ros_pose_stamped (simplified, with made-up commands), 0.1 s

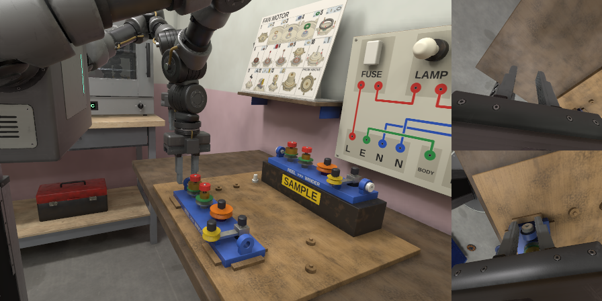R 381 -12 55, 0 -1 -100, 98 18 0, 28. L 390 284 134, 0 0 -100, 63 -77 0, 33. Camera 271 -692 316, 29 92 -26, 96 -29 5
right_pose: {position: {x: 0.3809, y: -0.0117, z: 0.0550}, orientation: {x: 0.641, y: 0.767, z: -0.001, w: 0.004}}
right_gripper: {position: 0.0283}
left_pose: {position: {x: 0.3898, y: 0.2839, z: 0.1345}, orientation: {x: -0.942, y: -0.336, z: 0.001, w: 0.000}}
left_gripper: {position: 0.0335}

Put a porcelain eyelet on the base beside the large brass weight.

right_pose: {position: {x: 0.3797, y: -0.0078, z: 0.0720}, orientation: {x: 0.641, y: 0.767, z: -0.001, w: 0.004}}
left_pose: {position: {x: 0.3897, y: 0.2837, z: 0.1346}, orientation: {x: -0.942, y: -0.336, z: 0.000, w: 0.001}}
